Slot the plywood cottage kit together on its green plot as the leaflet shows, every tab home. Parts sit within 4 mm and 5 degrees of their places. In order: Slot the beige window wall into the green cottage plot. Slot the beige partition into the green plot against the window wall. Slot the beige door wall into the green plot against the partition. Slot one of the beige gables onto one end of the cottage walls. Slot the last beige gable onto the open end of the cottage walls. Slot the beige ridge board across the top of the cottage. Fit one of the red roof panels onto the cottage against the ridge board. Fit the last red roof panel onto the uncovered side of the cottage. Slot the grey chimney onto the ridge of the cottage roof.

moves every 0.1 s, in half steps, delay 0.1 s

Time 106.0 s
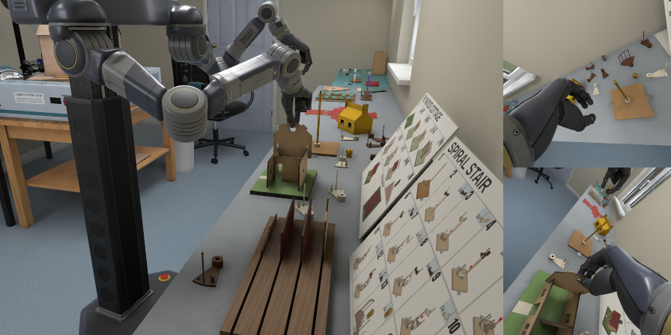C520 R532568525510599512536486592000t515539624i527550624m506552626r490541559l480538554e465544445 L546539613502600498400501493017t515470625i523437625m506437625r490460566l479461560e471543639

R496526497
R496518497
hold
R497506499
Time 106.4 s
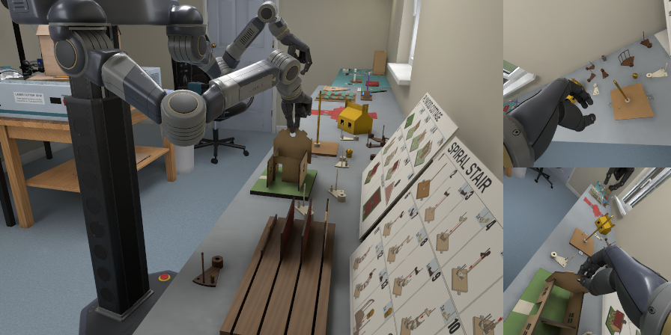C520 R532571525510599511536486592000t515539624i527550624m506552625r490541559l480538554e465545445 L546539613502600498400501493017t515470625i523437625m506437625r490460566l479461560e471543639

hold
hold
R497514499
R497524499
R496528500e495508498
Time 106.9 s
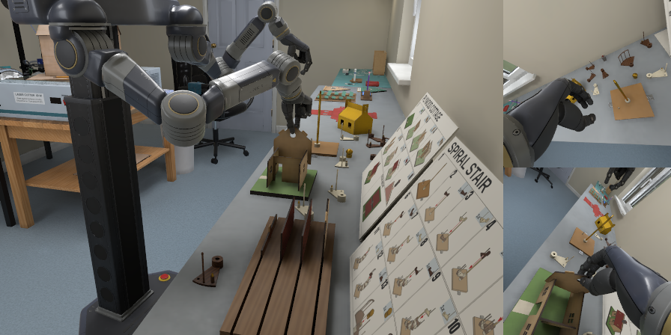C520 R532573525510599511536486592000t515539624i527550624m506552625r490541559l480538554e464547446 L546539613502600498400501493017t515470625i523437625m506437625r490460566l479461560e471543639

R496528497
R498530496
R498530496
R498534496
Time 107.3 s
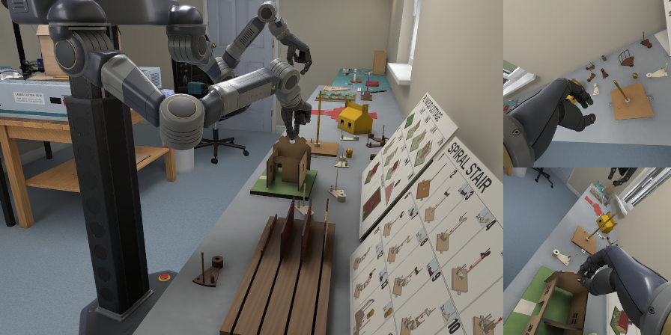C520 R532577525510599512536485592000t515539624i527550624m506552625r490541559l480538554e463548445 L546539613502600498400502493017t515470625i523437625m506437625r490460566l479461560e471543639

R498534496
R499522498
hold
hold
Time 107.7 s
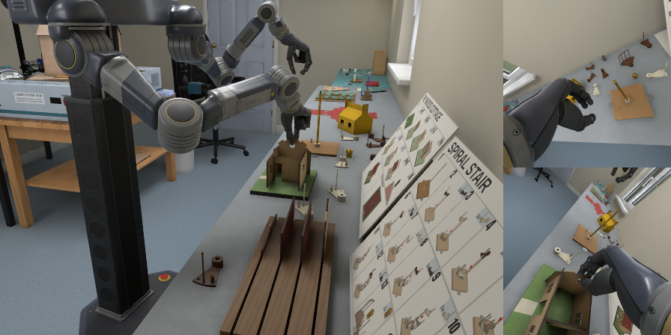C520 R532580525510599512536485592000t515539624i527550624m506552625r490541559l480538554e463550446 L546539613502600498400502493017t515470625i523437625m506437625r490460566l479461560e471543639

hold
R498514496t502517493i496493497m499491495l500500501
R498510496t500501500i500500501m500499500l500500501
R498508496t500499500i500502500m500501500l501500500
R497502499t500497500i500502500m500502500l500500499
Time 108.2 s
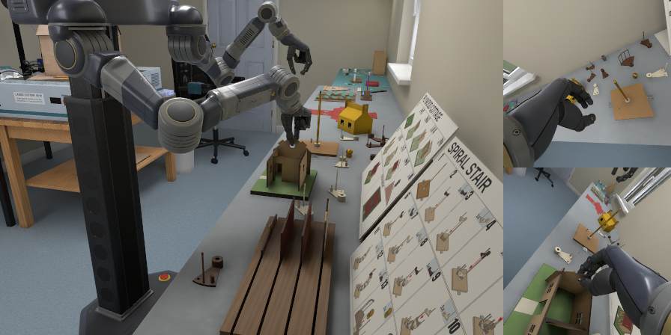C520 R532581525510599511536486592000t514537624i528552625m507553626r490541559l479538554e463550446 L546539613502600498400501493017t515470625i523437625m506437625r490460566l479461560e471543639

R497496499t500497500i502505500m500503500
R496494497t501493500i501509500m500510500r500500502l500500501
Rt501493500i500509500r500500503l500500503
R497494499t501496500i497506500r500500504
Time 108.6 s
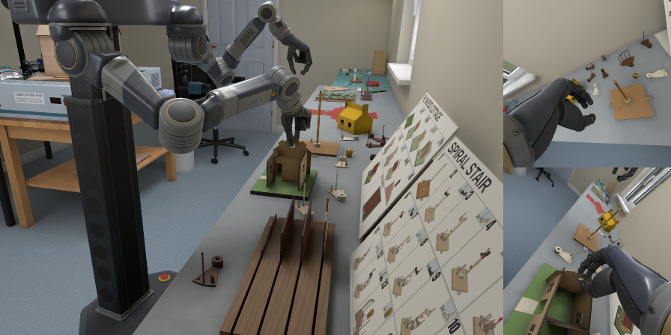C520 R532580525510599511536486592014t515531624i529559624m507561626r490541560l479538555e463550446 L546539613502600498400502493017t515470625i523437625m506437625r490460566l479461560e471543639

R497488499i496503501r500500504
R497478499500502500500i497502501l500501503
R497464499502504499500i498501501
R496454497502508499500r499500502e507478492
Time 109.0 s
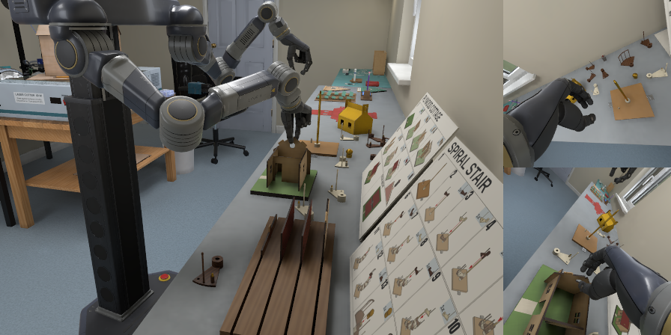C520 R532576525510599512537485592018t515530624i525563625m507564626r490541564l479538558e463548445 L546539613502600498400501493017t515470625i523437625m506437625r490460566l479461560e471543639

R496456493501518497500i499500500e500482484
R498464483503526496500l500500501e492492477
R499478460504530495500e477504467
R500488434504532495500e464510456
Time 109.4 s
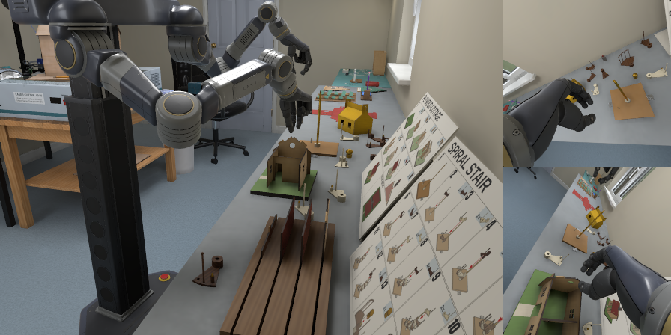C520 R533568520515598511552483583018t515530624i524563625m507564626r490541565l478539559e461546440 L546539613502600498400501493017t515470625i523437625m506437625r490460566l479461560e471543639

R501494410504532495500
R502498396504530495500r500499501
R502500392504530495500
R503500393503530496500
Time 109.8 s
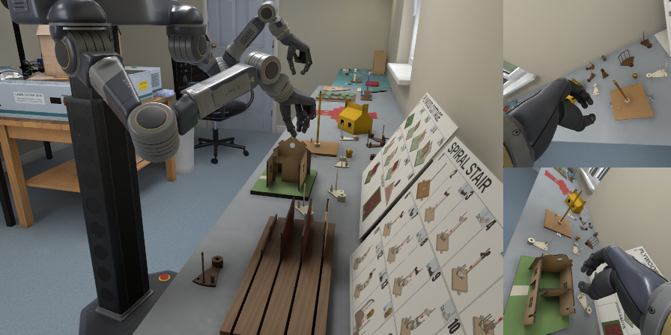C520 R534567499521597510570478568018t515530624i524563625m507564626r490540566l478539560e449551429 L546539613502600498400501493017t515470625i523437625m506437625r490460566l479461560e471543639

R503498393503530496500e448512467
R503498393503532496500e449510469
R503500393502532495500e451514477
R503500393502532495500e454516482
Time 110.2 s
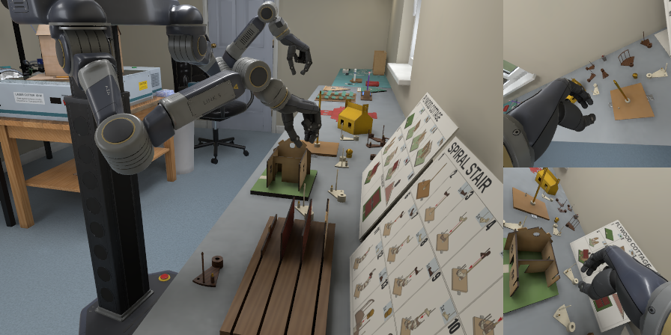C520 R535567475526596507584474548018t515530624i524563625m507564626r490540566l478539560e437554423 L546539613502600498400501493017t515470625i523437625m506437625r490460566l479461560e471543639

R502500396504532495500e458514486
R503502401504532495500e463514491
R503502405504534495500e468512495
R503502409503536494500
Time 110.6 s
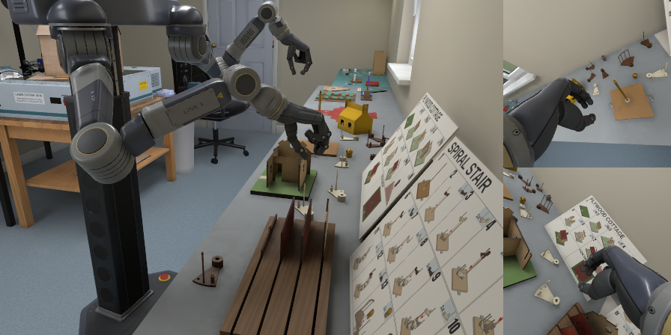C520 R536568452531595503592469525018t515530624i524563625m507564626r490540566l478539560e428557421 L546539613502600498400501493017t515470625i523437625m506437625r490460566l479461560e471543639

R502502412502536495500
R502502412504536495500
R502502412504536495500
R502504412502536495500
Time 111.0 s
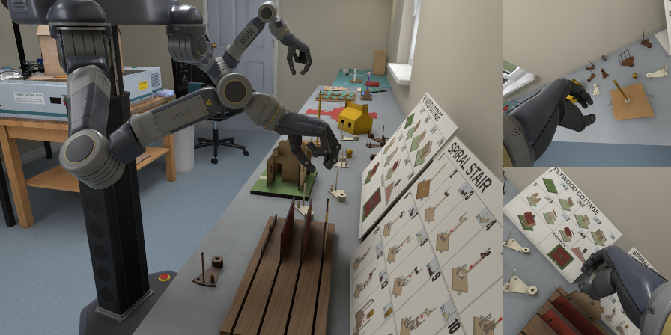C520 R537568432534594497594466498018t515530624i524563625m507564626r490540566l478539560e424561422 L546539613502600498400501493017t515470625i523437625m506437625r490460566l479461560e471543639

R501508422502532495500e492506502
R502510437503526496500
R500514459501518497500
R498514480501510497500
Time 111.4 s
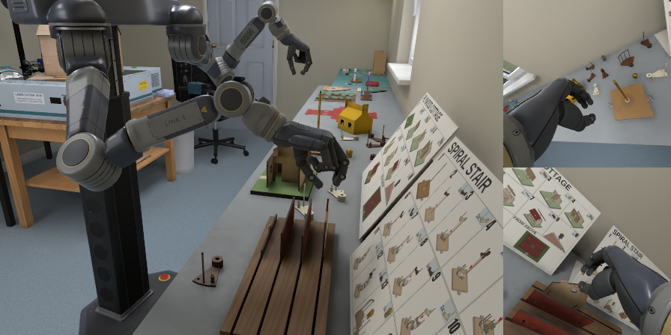C520 R537571418536593491590463479018t515530624i524563625m507564626r490540566l478539560e423562423 L546539613502600498400501493017t515470625i523437625m506437625r490460566l479461560e471543639

R498508492
hold
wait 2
R498506501
R500516500
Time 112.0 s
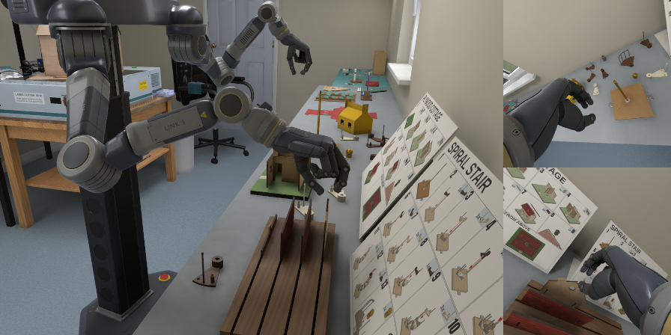C520 R537572417536593491590463477018t515530624i524563625m507564626r490540566l478539560e422563424 L546539613502600498400501493017t515470625i523437625m506437625r490460566l479461560e471543639

R500526500
R498532501
R498530501
R497522499
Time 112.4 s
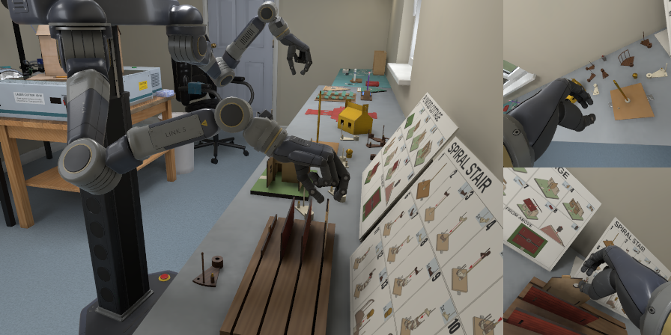C520 R538578417536593491590463477018t515530624i524563625m507564626r490540566l478539560e421566426 L546539613502600498400501493017t515470625i523437625m506437625r490460566l479461560e471543639

R497512499
hold
hold
hold
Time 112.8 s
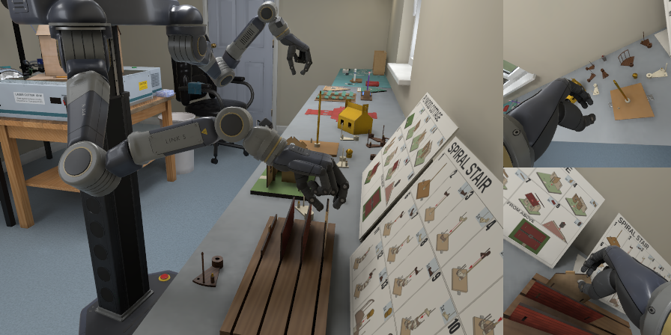C520 R538581417536593491590463477018t515530624i524563625m507564626r490540566l478539560e421567426 L546539613502600498400501493017t515470625i523437625m506437625r490460566l479461560e471543639

Rt500504500i500495500m500494499
hold
Ri500495500m500494500
Rt500503500i500495500m500495500
Rt500503500i500495500m500495500
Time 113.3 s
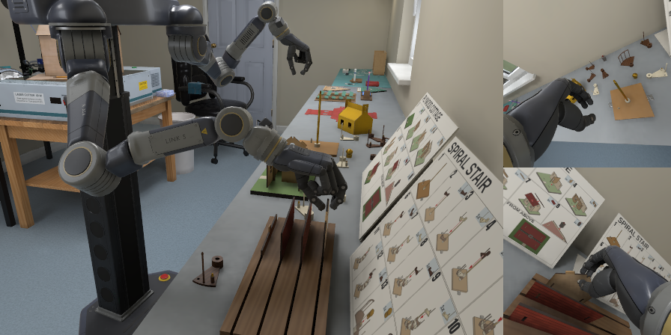C520 R538581417536593491590463477008t515534624i524557626m507557625r490540566l478539560e421567426 L546539613502600498400501493017t515470625i523437625m506437625r490460566l479461560e471543639

Ri500494500m500495500
Rt500503500i500495500m500495500
Rt500504500
Rt501511496i498494497m499495497r500501499l501501499
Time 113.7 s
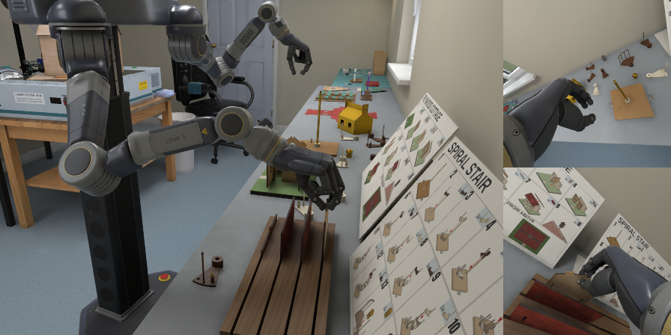C520 R538581417536593491590463477001t515536624i524552626m507552626r490540566l478539560e421567426 L546539613502600498400501493017t515470625i523437625m506437625r490460566l479461560e471543639

Rt503524490i497489494m498490493r500500497l501501497
Rt504533483i495484492m498485490
Rt504531484r500500497
Rm500484491r500500497l501500498
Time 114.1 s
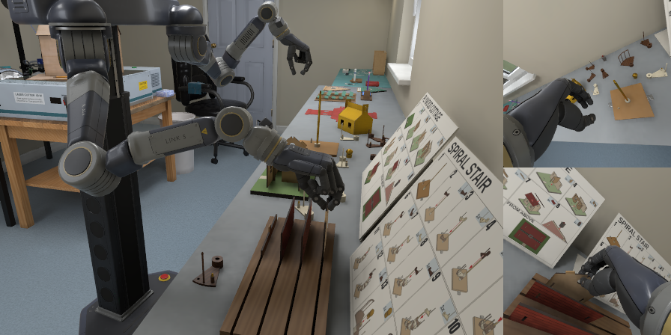C520 R538581417536593491590463477000t516539623i528551625m506552625r490540563l479540557e421567426 L546539613502600498400501493017t515470625i523437625m506437625r490460566l479461560e471543639

Ri491484492l501500498
Rr500500497l500500498
Ri492483491m499484490r500500497l500500498
hold
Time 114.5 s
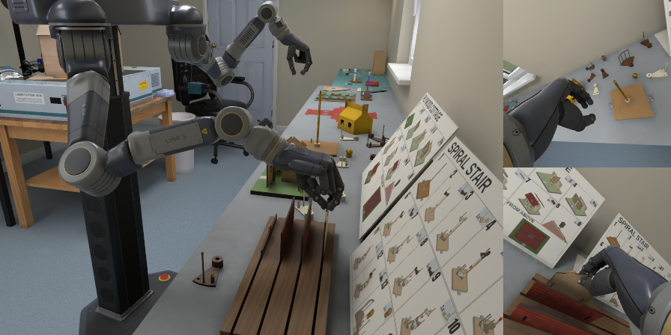C520 R538581417536593491590463477000t515540623i523552625m505552625r490540560l479540554e421567426 L546539613502600498400501493017t515470625i523437625m506437625r490460566l479461560e471543639

Rt505528486l501498500
Rm498483489
hold
Rl501500500
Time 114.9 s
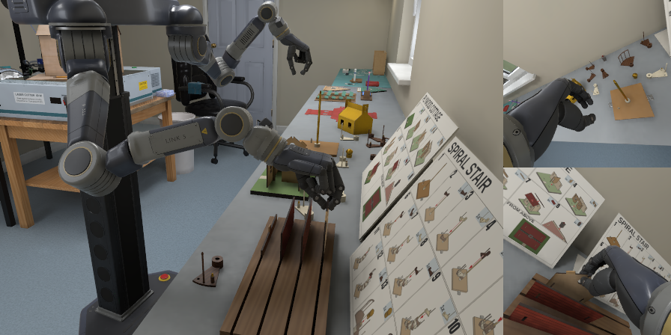C520 R538581417536593491590463477000t515540623i523552625m506552625r490540559l479538554e421567426 L546539613502600498400501493017t515470625i523437625m506437625r490460566l479461560e471543639

Rt505529485
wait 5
R497490499
R497480499
R498468501
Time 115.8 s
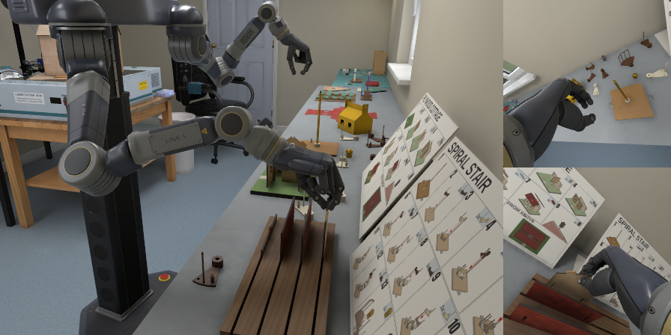C520 R538579417536593491590463477000t515540623i523552625m506552625r490540559l479538554e421566426 L546539613502600498400501493017t515470625i523437625m506437625r490460566l479461560e471543639

R498460501
R498458501e510476481
R497462499e508476482
R497478499e507488492
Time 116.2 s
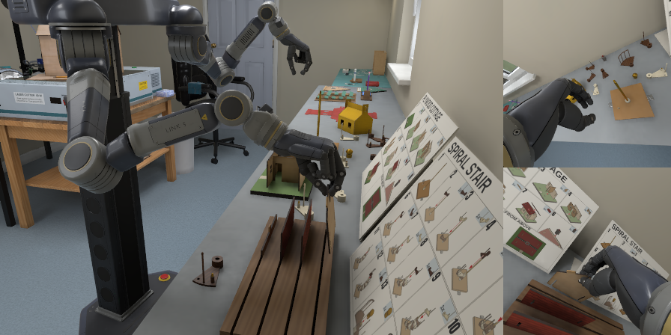C520 R538571417536593490590463477000t515540623i523552625m506551625r490540559l479538554e423562422 L546539613502600498400501493017t515470625i523437625m506437625r490460566l479461560e471543639

hold
hold
R497498499
R496498500500498500500
R495492507498494501500
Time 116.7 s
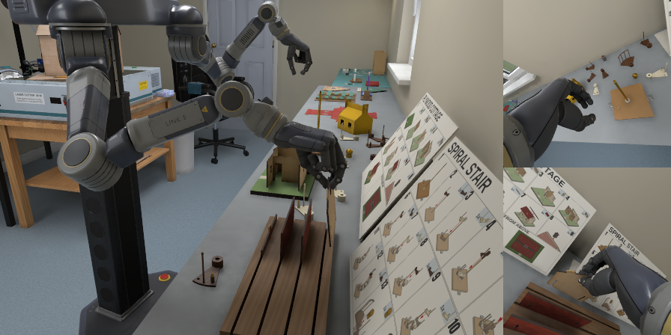C520 R538570417536593491590463477000t515540623i523552625m506551625r490540559l479538554e423562422 L546539613502600498400501493017t515470625i523437625m506437625r490460566l479461560e471543639

R493484517498488501500
R491474534499478503500
R486466546499468503500
R486460553499464503500
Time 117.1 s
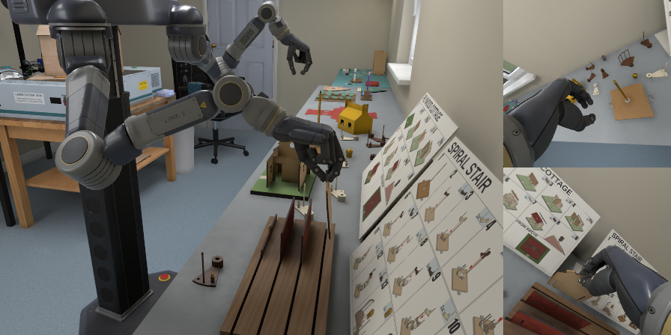C520 R537565423536593495593464490000t515540623i523552625m506551625r490540559l479538554e423558420 L546539613502600498400501493017t515470625i523437625m506437625r490460566l479461560e471543639

R485460556499462503500
R486458558499462503500
R488458557499462503500
R487462560499462503500
